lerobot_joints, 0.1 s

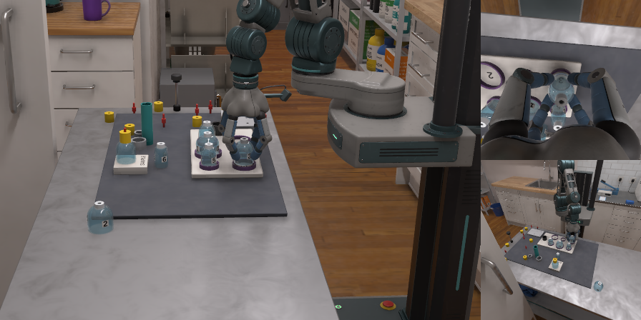R joints 26 -68 8 142 0 30 -8, 394 92 69, 0 0 -100, 65 76 0, 41, tips 0 -30 157, 30 0 158, 0 30 157, -30 0 158. Torso joints 592. Camera 539 1809 743, -7 -92 -38, -100 7 2
{"j1.pos": 26.1, "j2.pos": -67.8, "j3.pos": 7.8, "j4.pos": 141.7, "j5.pos": 0.0, "j6.pos": 30.3, "j7.pos": -7.6, "grip.pos": 26, "thumb_x.pos": 0.0, "thumb_y.pos": -29.5, "thumb_z.pos": 157.0, "index_x.pos": 30.2, "index_y.pos": 0.0, "index_z.pos": 157.6, "middle_x.pos": 0.0, "middle_y.pos": 30.4, "middle_z.pos": 157.3, "ring_x.pos": -29.6, "ring_y.pos": 0.0, "ring_z.pos": 157.7, "t1.pos": 592.2}

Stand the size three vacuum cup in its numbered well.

{"j1.pos": 25.9, "j2.pos": -67.6, "j3.pos": 9.8, "j4.pos": 142.1, "j5.pos": 0.0, "j6.pos": 27.9, "j7.pos": -7.6, "grip.pos": 16, "thumb_x.pos": 0.0, "thumb_y.pos": -21.5, "thumb_z.pos": 154.0, "index_x.pos": 15.2, "index_y.pos": 0.0, "index_z.pos": 151.6, "middle_x.pos": 0.0, "middle_y.pos": 16.4, "middle_z.pos": 152.3, "ring_x.pos": -14.6, "ring_y.pos": 0.0, "ring_z.pos": 151.7, "t1.pos": 592.2}
